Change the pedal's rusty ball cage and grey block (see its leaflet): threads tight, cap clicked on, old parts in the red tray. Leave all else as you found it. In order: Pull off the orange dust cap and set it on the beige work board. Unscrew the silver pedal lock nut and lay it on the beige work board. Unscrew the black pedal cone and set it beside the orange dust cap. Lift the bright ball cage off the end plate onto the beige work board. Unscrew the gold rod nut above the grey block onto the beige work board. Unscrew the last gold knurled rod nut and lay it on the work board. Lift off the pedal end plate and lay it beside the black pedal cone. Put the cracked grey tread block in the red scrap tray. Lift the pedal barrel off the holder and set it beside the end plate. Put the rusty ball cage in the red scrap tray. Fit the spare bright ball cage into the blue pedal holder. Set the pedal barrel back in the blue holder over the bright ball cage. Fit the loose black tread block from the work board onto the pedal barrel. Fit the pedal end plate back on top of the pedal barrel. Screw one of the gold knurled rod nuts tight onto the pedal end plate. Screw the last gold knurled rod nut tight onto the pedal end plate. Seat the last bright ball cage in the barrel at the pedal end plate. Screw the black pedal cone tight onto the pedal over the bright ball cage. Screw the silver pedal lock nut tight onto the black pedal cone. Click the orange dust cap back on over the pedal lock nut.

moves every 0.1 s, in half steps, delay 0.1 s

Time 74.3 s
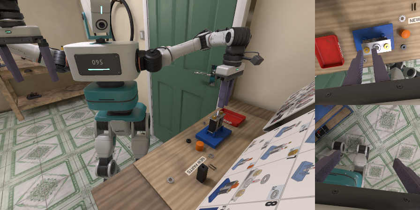C528 R387540375500600500400500504128e319495398 L567576387499600500421499439021e561516461

L500500500501500498500
hold
hold
L499518502
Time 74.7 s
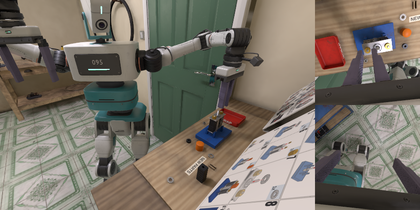C528 R387540375500600500400500504128e319495398 L567576387500600500421500439021e562516461

L499536502
L499536502
L500528500
L500516500
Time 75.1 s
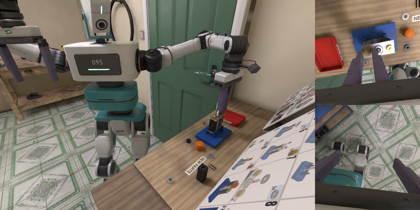C528 R387540375500600500400500504128e319495398 L567583387500600500421500439021e561516462

hold
hold
L500500500500500500479
hold
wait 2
